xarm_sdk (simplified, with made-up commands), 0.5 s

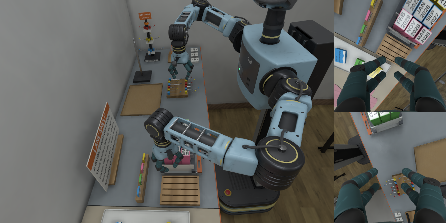R 381 -161 1073, 0 0 -100, 93 -37 0, 49, tips 19 -33 131, 19 32 131, -19 32 131, -19 -33 131. L 478 308 1018, 0 0 -100, -92 -40 0, 17, tips 19 16 131, 19 -16 131, -19 -17 131, -19 16 131. Base. Camera 423 694 1656, 5 -72 -70, -99 5 -12
right.set_servo_cartesian([380.7, -161.0, 1073.1, -179.8, 0.0, 68.5])
right.set_gripper_position(374)
right.move_thumb(18.6, -33.2, 130.7)
right.move_index(18.6, 32.2, 130.5)
right.move_middle(-18.6, 32.3, 130.6)
right.move_ring(-18.6, -32.8, 131.0)
left.set_servo_cartesian([477.6, 308.0, 1017.8, 179.9, 0.0, -66.3])
left.set_gripper_position(126)
left.move_thumb(18.5, 16.4, 131.0)
left.move_index(18.6, -16.4, 131.0)
left.move_middle(-18.6, -16.8, 130.8)
left.move_ring(-18.6, 16.4, 130.6)
base.move(0.0, 0.0, 0.0)

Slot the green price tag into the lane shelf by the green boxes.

right.set_servo_cartesian([382.1, -161.1, 1072.4, -179.8, 0.1, 68.5])
right.set_gripper_position(378)
right.move_thumb(18.6, -33.4, 130.7)
right.move_index(18.6, 32.6, 130.5)
right.move_middle(-18.6, 32.7, 130.7)
right.move_ring(-18.6, -33.4, 131.0)
left.set_servo_cartesian([503.2, 304.1, 997.3, 182.8, 4.1, -71.4])
left.set_gripper_position(129)
left.move_thumb(18.5, 16.1, 130.5)
left.move_index(18.6, -16.7, 131.1)
left.move_middle(-18.6, -16.1, 130.7)
left.move_ring(-18.6, 15.8, 130.5)
base.move(-0.1, 0.1, 0.0)
